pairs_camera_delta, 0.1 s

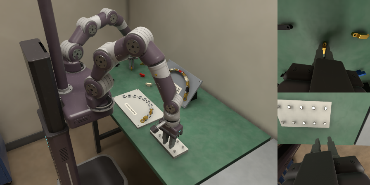R 133 224 1059, -1 81 58, 70 42 -58, 26. L -54 -192 1773, -1 81 58, 100 -3 6, 11. Base. Camera 1753, 1 -81 -59

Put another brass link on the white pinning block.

R: position x=+0 y=+0 z=+0 | L: position x=+0 y=-8 z=-6 grip=-10 | base forward=+0 left=+0 turn_left=+0.0
